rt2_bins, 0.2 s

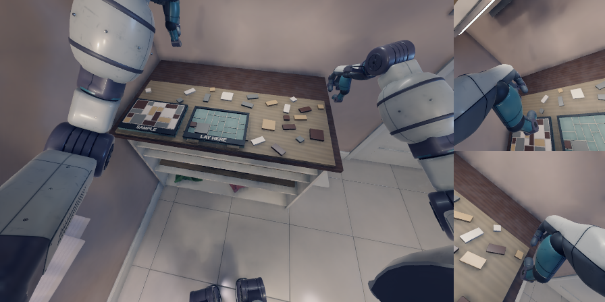R 744 -566 109, -2 0 -100, 98 -19 -2, 20, tips 25 29 133, 25 85 135, 8 54 92. L 838 48 336, 0 0 -100, -100 0 0, 33, tips 23 -22 138, 24 -95 140, 9 -54 93. Base. Camera 200 -11 615, 54 -9 -84, -16 -99 0

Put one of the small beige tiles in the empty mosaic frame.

0 142 126 105 127 129 123 211 128 128 128 128 128 128 128 128 128 128 128 128 128 128 128 185 128 128 128 128 128 128 128 128 128 128 128 128
